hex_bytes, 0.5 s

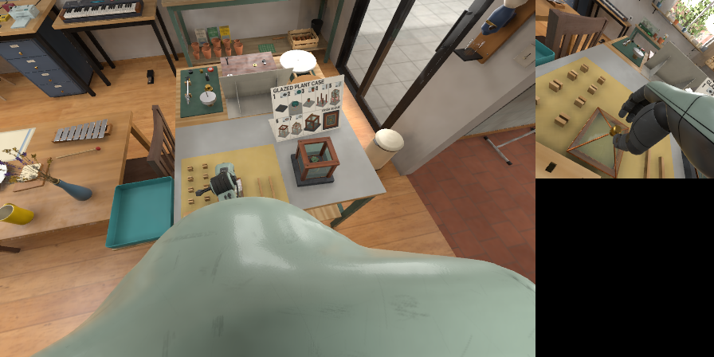R -198 817 407, -1 100 2, -20 -2 98, 36, tips 20 29 149, 31 84 150, 8 84 150, -13 48 80. Camera 934, 0 89 46, 100 0 0

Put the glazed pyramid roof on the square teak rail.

7FA80193C7EB7F97E2B00800800800800800800800800800800800800
